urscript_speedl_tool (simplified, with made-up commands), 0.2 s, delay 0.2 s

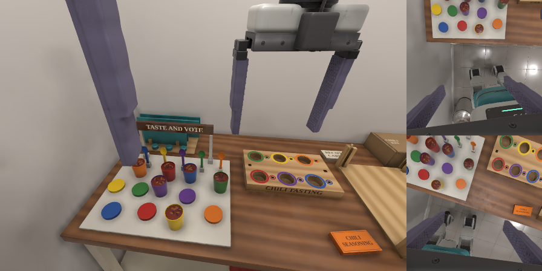R 124 153 265, 0 100 0, 100 0 5, 128. L -131 90 115, 0 100 0, 100 0 5, 128. Base. Head -3 34. Camera 540, 0 56 83, 100 0 0

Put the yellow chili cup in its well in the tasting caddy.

right: speedl(in_tool([0.000, 0.000, 0.000, 0.00, 0.00, 0.00]), a=5)
right: rq_move(0)
left: speedl(in_tool([0.000, 0.000, 0.000, 0.00, 0.00, 0.00]), a=5)
left: rq_move(0)
set_base([0.000, 0.000, -0.24])
set_head([0.00, 0.00])
